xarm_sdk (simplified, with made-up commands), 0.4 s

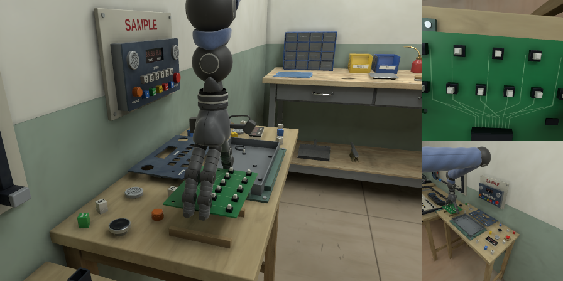R 517 -664 75, 3 2 -100, 97 25 3, 152, tips 0 -104 168, 15 106 167, -15 106 167. Base. Camera 1023 -329 404, -78 -53 -34, -55 83 -2
arm.set_servo_cartesian([516.7, -663.8, 74.8, 178.1, -0.8, 104.6])
arm.set_gripper_position(850)
arm.move_thumb(0.0, -104.1, 167.9)
arm.move_index(15.2, 105.9, 167.3)
arm.move_middle(-15.2, 105.9, 167.3)
base.move(0.0, 0.0, 0.0)

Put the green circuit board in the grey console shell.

arm.set_servo_cartesian([484.9, -665.4, 81.3, 178.9, -0.6, 104.6])
arm.move_thumb(0.0, -89.1, 174.9)
arm.move_index(15.2, 91.3, 174.3)
arm.move_middle(-15.2, 91.3, 174.3)
